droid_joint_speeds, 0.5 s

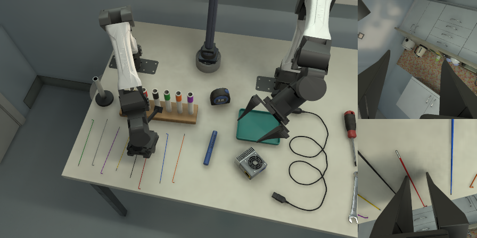R joints 24 20 106 32 92 24, 421 -130 15, 36 12 -93, -1 99 12, 25. L joints 3 -13 104 36 53 -1, 404 178 256, 60 -64 -48, 54 77 -35, 75. Camera 823 112 1031, -46 -15 -87, -22 97 -5

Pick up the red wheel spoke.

[0.02, 0.11, -0.22, 0.15, 0.18, -0.07, 0.65, 0.00, 0.00, 0.00, 0.00, 0.00, 0.00, 0.00]
